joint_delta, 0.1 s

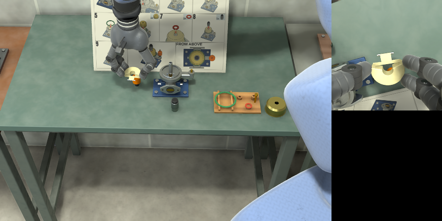R joints 119 -2 -113 83 -70 31 123, 768 201 114, 1 0 -100, 62 79 0, 42, tips 0 -33 176, 15 31 178, -15 32 178. Torso joints 560. Base. Camera -232 378 1070, 64 -18 -75, -28 -96 -1

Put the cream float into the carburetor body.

R524547492542498512458485t500506498i500495499m500495499 T498 B500500500
